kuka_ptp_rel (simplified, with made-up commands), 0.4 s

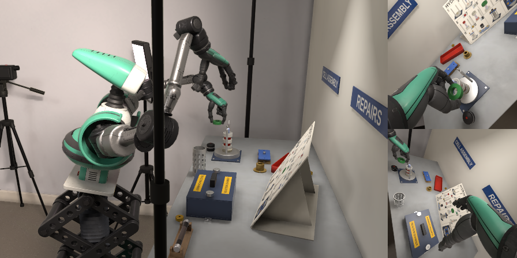R joints 126 51 -48 90 -85 115 -159, 434 -244 423, 0 -1 -100, 91 42 0, 96, tips 15 -12 123, 21 106 124, 4 106 125, -13 107 122, -28 104 102. L joints 132 71 -100 108 99 -67 9, 533 251 176, -1 0 -100, -87 50 1, 26, tips 15 -18 125, 15 -73 126, 7 -45 65, -10 -41 58, -22 -41 52. Torso joints 173. Base. Camera 253 -1455 629, 9 96 -28, 100 -9 1

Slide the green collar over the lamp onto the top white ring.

L: PTP_REL {A1 -2.32, A2 -4.87, A3 0.09, A4 -5.49, A5 -0.12, A6 1.88, A7 -0.94}
L: GRIP(10.8)
